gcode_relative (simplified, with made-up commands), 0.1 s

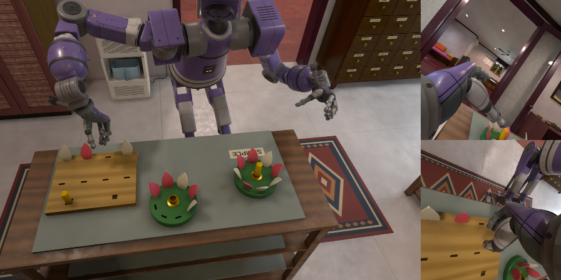R 291 -493 833, 54 -13 -83, -64 59 -50, 31, tips 15 24 124, 24 70 125, 7 70 125, -10 41 66. L 436 254 946, 40 -91 -12, -86 -33 -38, 96, tips 15 12 123, 21 -106 124, 4 -106 125, -13 -107 122. Base. Camera 1055 -346 1612, -63 23 -74, 30 95 3

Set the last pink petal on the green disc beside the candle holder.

T1 G91 G1 X-13.6 Y-12.2 Z-0.4 A-0.4 B-0.4 C4.6 S31.4
